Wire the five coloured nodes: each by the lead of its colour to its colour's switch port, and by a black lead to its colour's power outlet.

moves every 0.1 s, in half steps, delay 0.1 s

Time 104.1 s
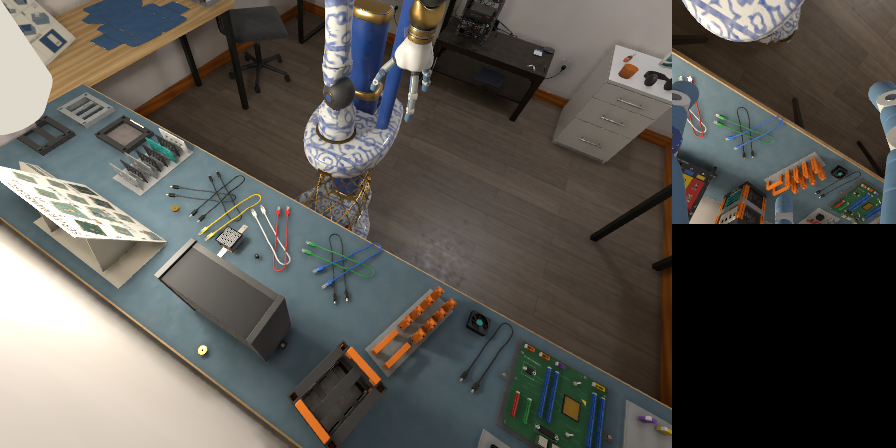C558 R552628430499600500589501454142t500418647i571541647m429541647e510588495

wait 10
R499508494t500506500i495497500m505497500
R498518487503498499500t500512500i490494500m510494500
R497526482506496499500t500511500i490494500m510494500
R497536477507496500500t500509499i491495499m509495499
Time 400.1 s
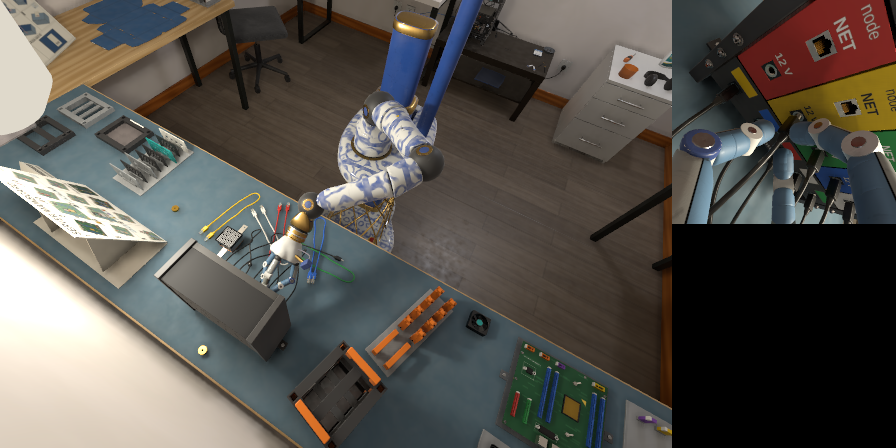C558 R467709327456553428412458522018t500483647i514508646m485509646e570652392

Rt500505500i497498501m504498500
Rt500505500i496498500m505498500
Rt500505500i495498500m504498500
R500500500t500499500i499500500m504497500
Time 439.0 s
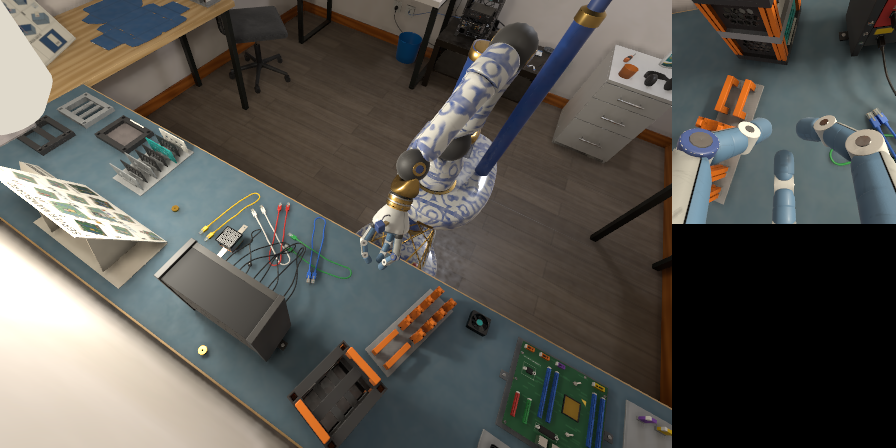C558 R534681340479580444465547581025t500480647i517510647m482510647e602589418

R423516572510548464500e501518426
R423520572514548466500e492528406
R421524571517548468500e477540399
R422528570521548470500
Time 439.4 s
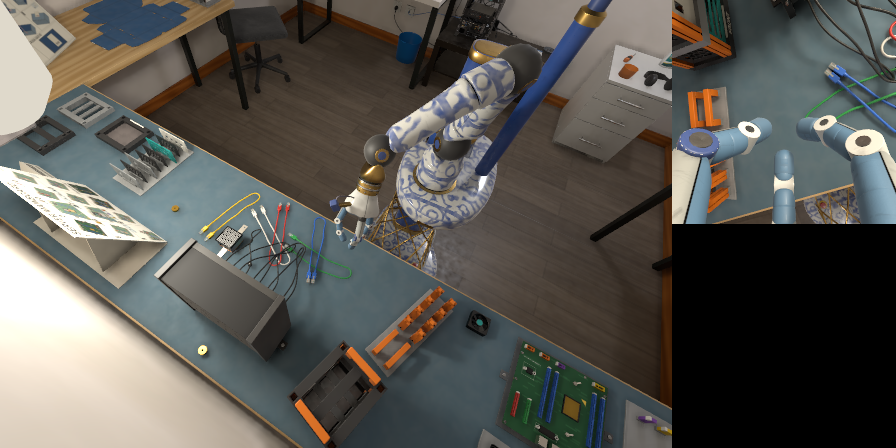C558 R518685355483589458507543590025t500480647i517510647m482510647e600595401

R422530570526550473500
R425534564531548477500
R429538562535546481500
R430540560539544486500
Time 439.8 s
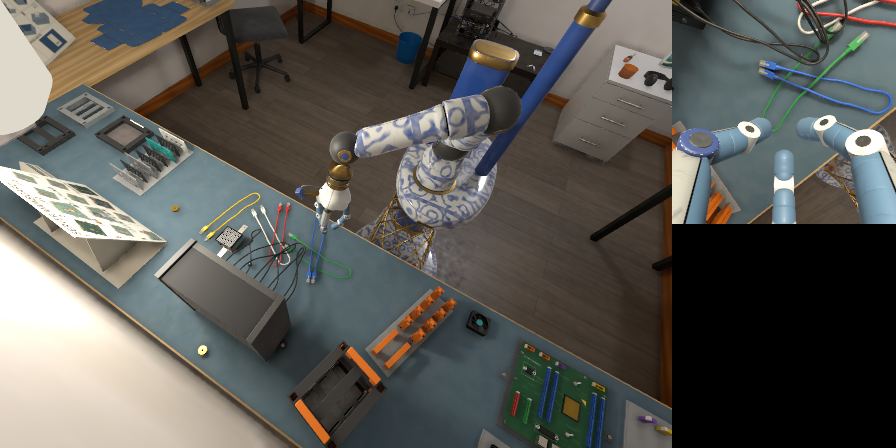C558 R503692371490598484545519587025t500480647i517510647m482510647e587608382

R432540557541542490500
R436542555545542495500
R440546552548538499500
R442548549547536503500
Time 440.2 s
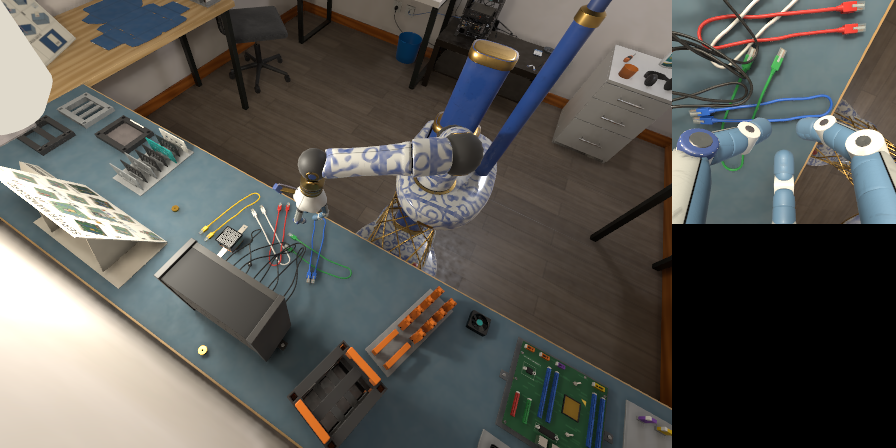C558 R490701383495598518569490571025t500480647i517510647m482510647e573627370

R445548548548534506500e440622463
R450550547551530508500
R454556545553528509500
R457558544548522510500
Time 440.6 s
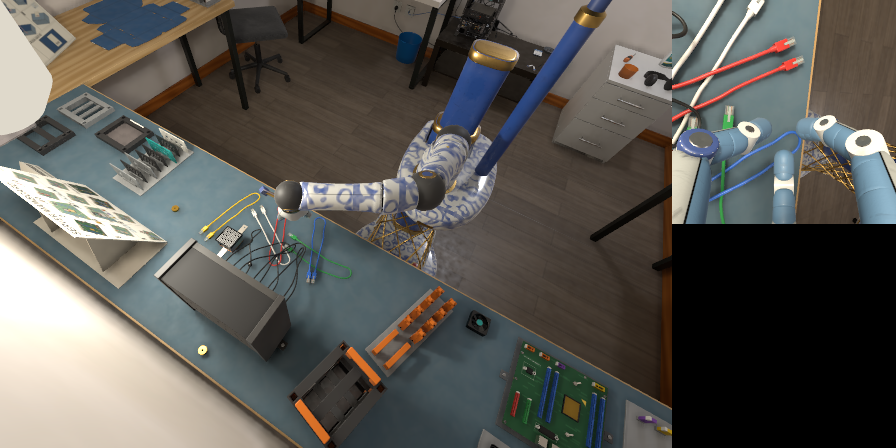C558 R479711394499585553584472546025t500480647i517510647m482510647e560653365

R462558543539516510500
R472556539526510504500
R479552534513504498500
R490542524505500496500
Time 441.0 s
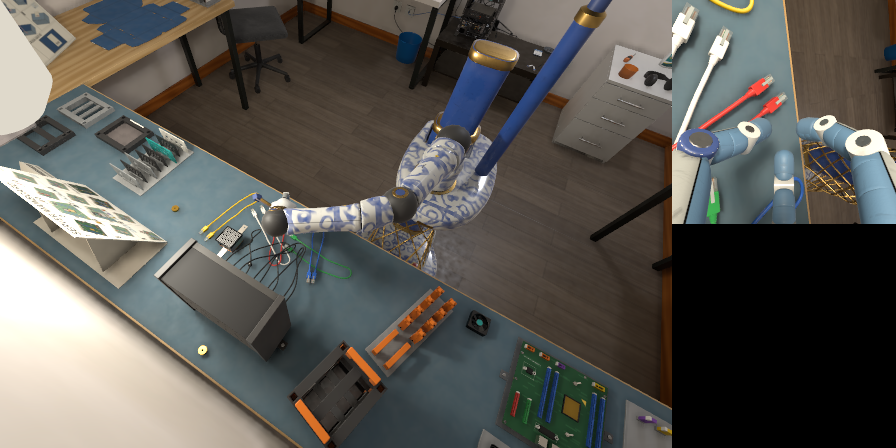C558 R472722403503572570589466532025t500480647i517510647m482510647e551669370

R496528514502500497500
R499514506
hold
hold
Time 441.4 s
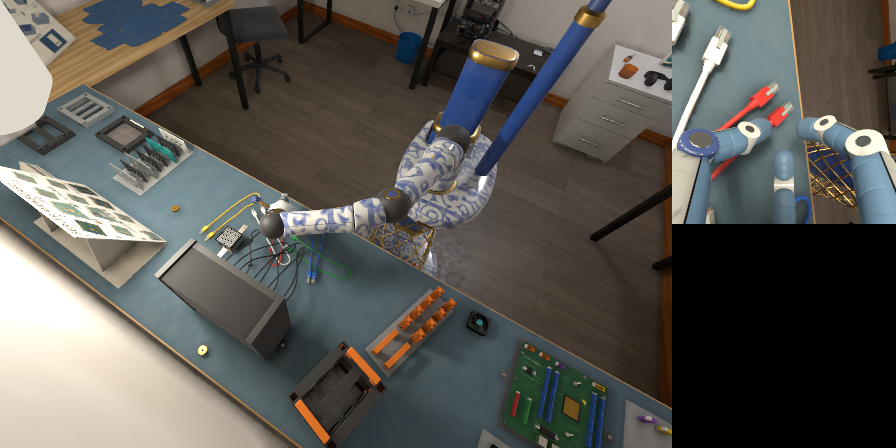C558 R472726405504571571588464531025t500480647i517510647m482510647e549671371

hold
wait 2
R502504508
R504512517502502501500
R504520524502504501500
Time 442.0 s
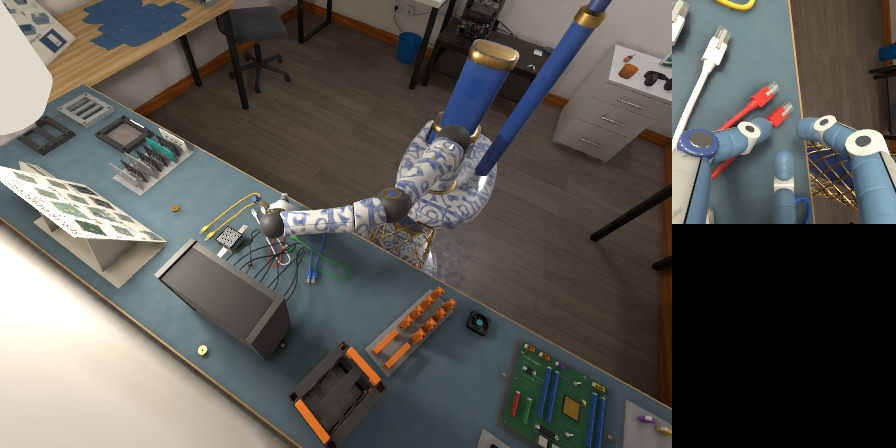C558 R472727406504571570588464531025t500480647i517510647m482510647e549671371

R505524526500506500500
R505526526500506500500
R504526521
R502522513
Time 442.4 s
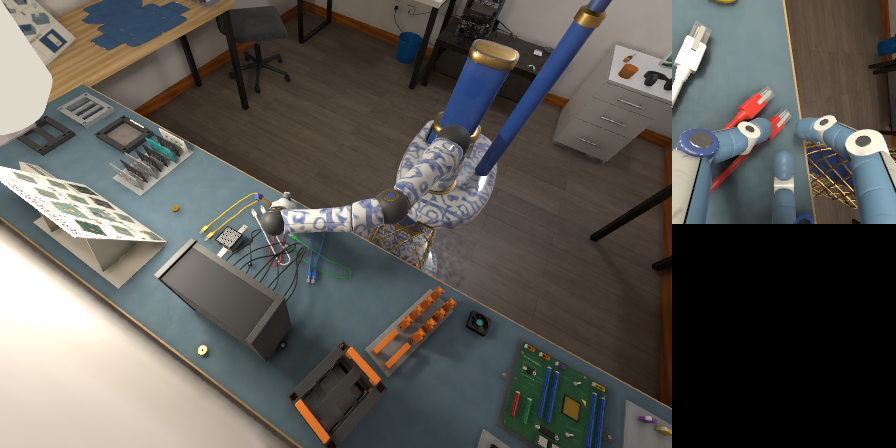C558 R473732411506570571589464527025t500480647i517510647m482510647e549674371

R501518506
Rt500499500
R502510501
Rt500497501
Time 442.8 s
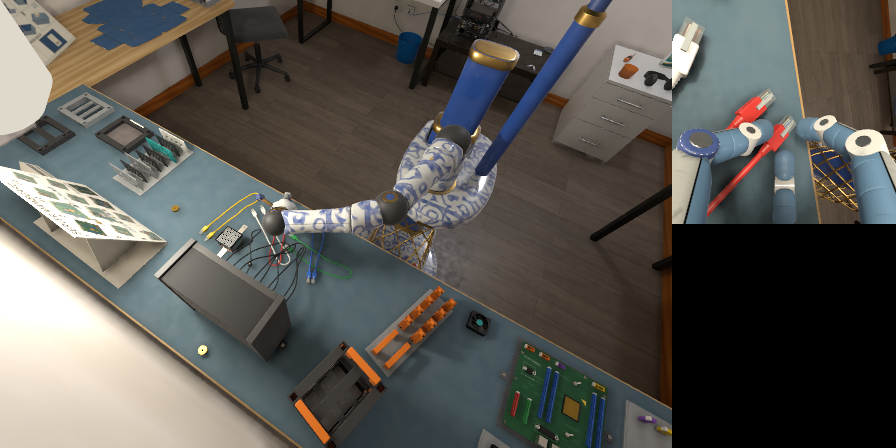C558 R473734412506570571590465527023t500482645i517510647m483511646e549675371

hold
Rt500499502i497498500m501498500
Rt500502502i495497500m503497500
Rt500502501m504497500
Rt500503501i496497500m504497500
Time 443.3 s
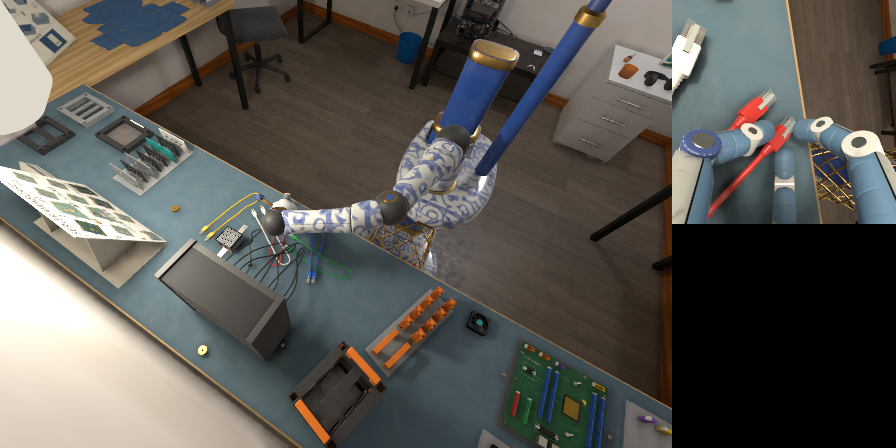C558 R472734412505570571590465528017t500484646i514508647m486509647e549675371

Rt500499500i498499499m501499499
Rt500504498i493496496m506496496
Rt500508496i488493493m512492493
Rt500511495i486492491m514491491
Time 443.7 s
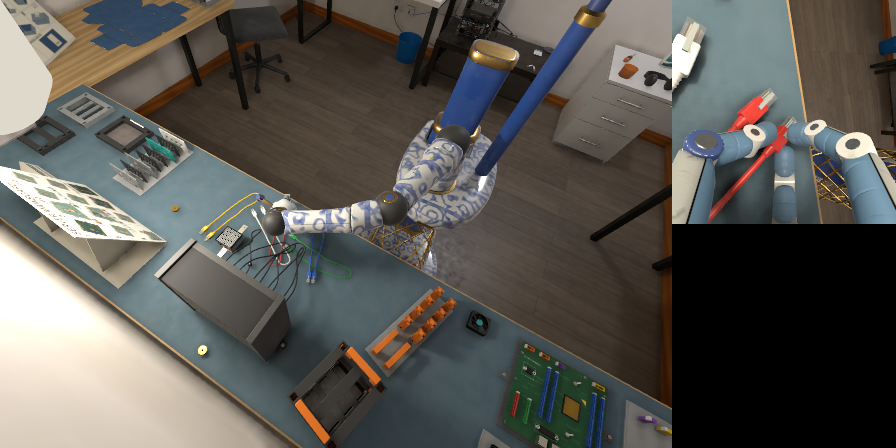C558 R473734412506570571590465528008t500486645i507504644m489508645e549675371

Ri491495494m513490492
Rm512490492
Ri492496496
Ri493497497
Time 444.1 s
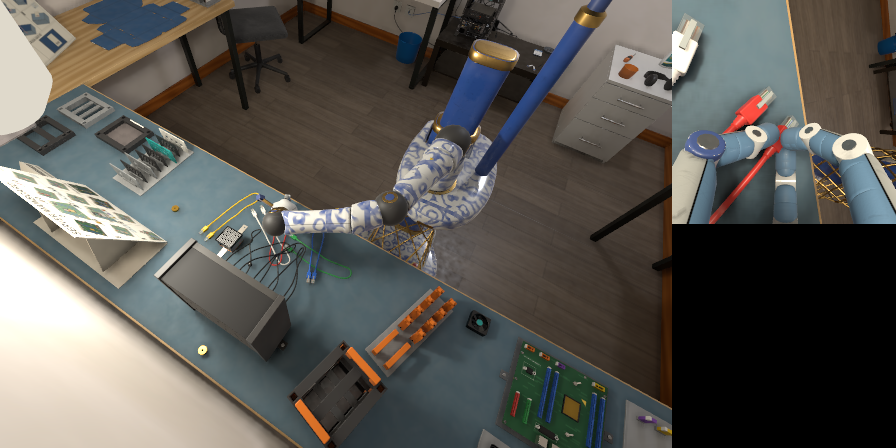C558 R473734412506570571589465527006t500487645i505503642m489508645e549675371

hold
R501502503
R500494507m512489492
R499482513
R495466520t500507497i497499499m509489494
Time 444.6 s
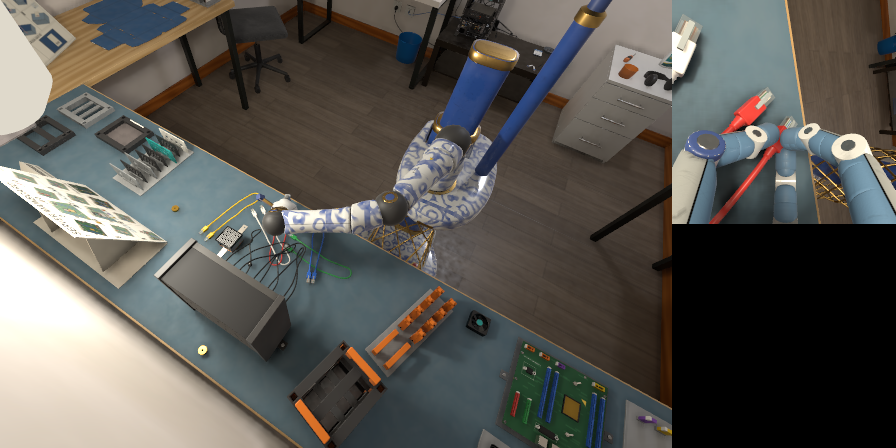C558 R473734413506570571589464527005t500487645i504502642m489508645e549674371

R492450525500498500500t500506497i501501500m506490495e503480499
R490438531500494500500i501501501
R487428532500492500500
R484420530502488501500
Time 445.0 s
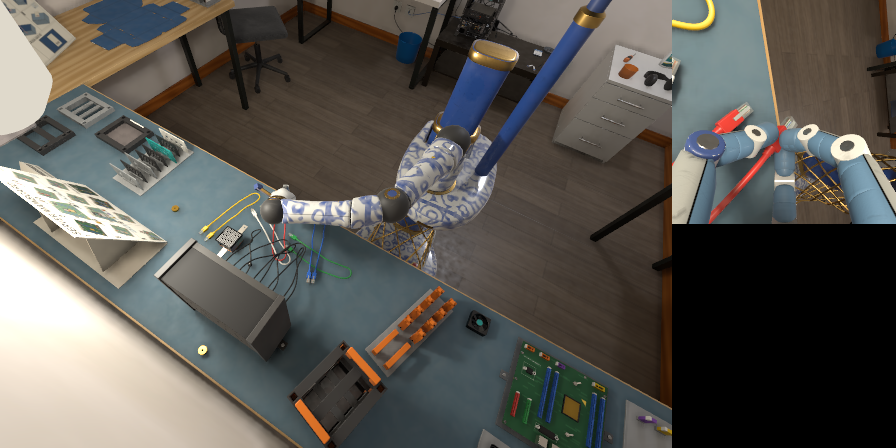C558 R471723419505571571589464530006t500486645i504503642m488507646e549667371

R481418523502486501500
R482414515500482500500
R480414509500478500500
R484416500502474501500
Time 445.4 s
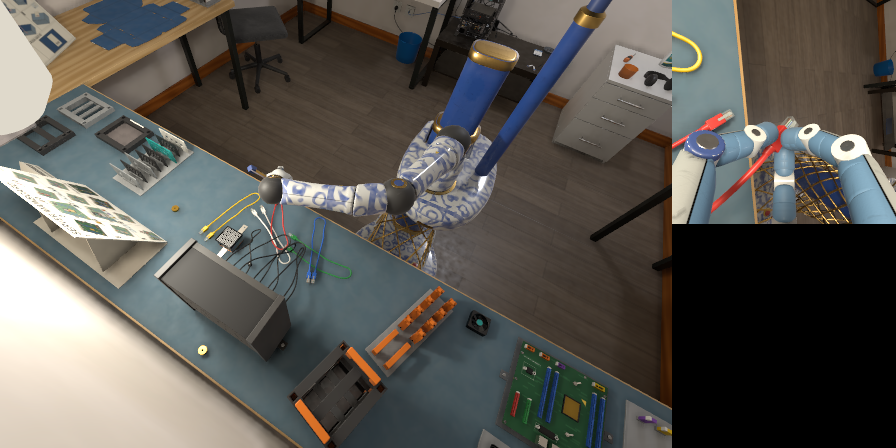C558 R467705423496571570585465540007t500486645i505503643m488507646e551657371

R484416492502474501500
R486416489500472500500t500509496i498499499m508489494
R487422487500472500500t500510495i496497497m510488492
R491428485502474501500t500511494i495496496m511487491
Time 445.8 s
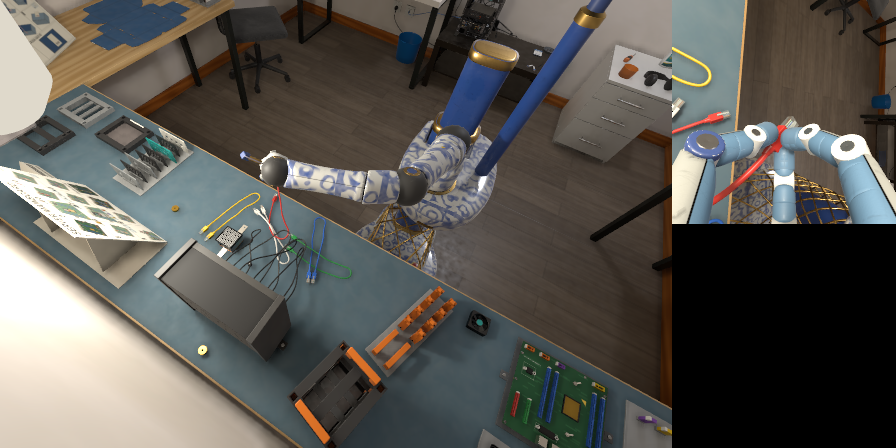C558 R464688422483571568575465556007t500486645i505503643m488507646e556646371

R493438484502476501500i495497497e522468495
R494450487500480500500i497498498
R495458490500484500500
R497470493500490500500
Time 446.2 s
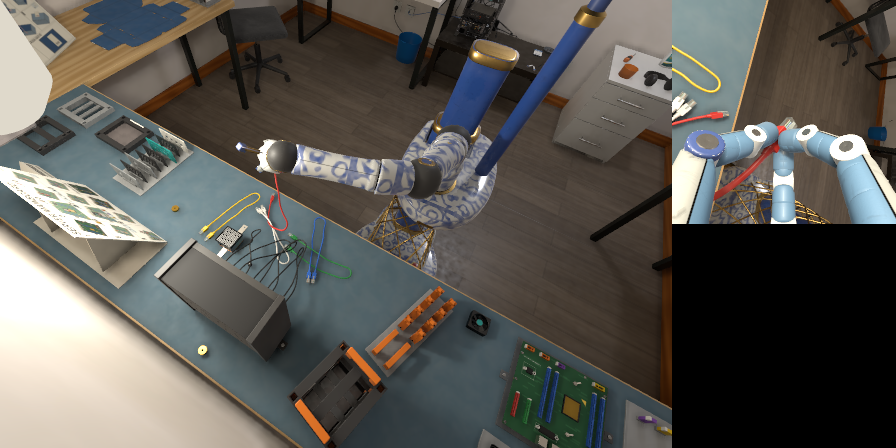C558 R462676419472571565565465567005t500486645i503502641m488506645e561639370

R499478494500492500500t499512494i499499499
Rt499508496i504502503m507490495
Rm507490494
Rt499509496
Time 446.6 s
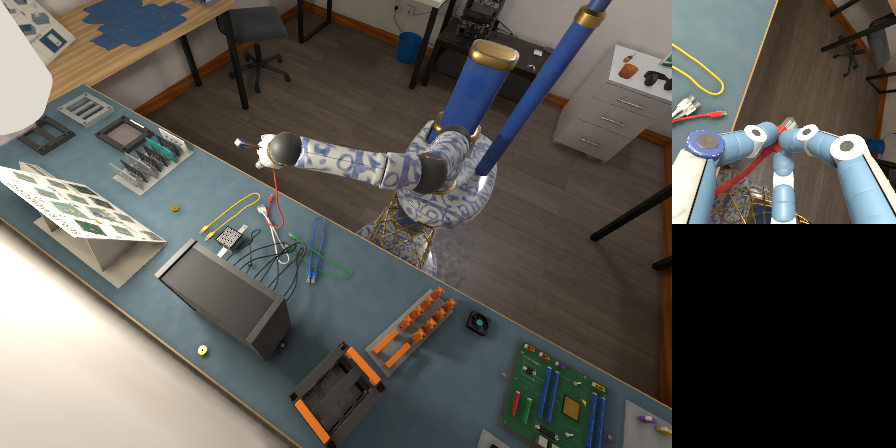C558 R462672418469571563562465570007t500486645i505503642m488506646e562637371

Rt499509496i501500500m508490494
hold
hold
hold
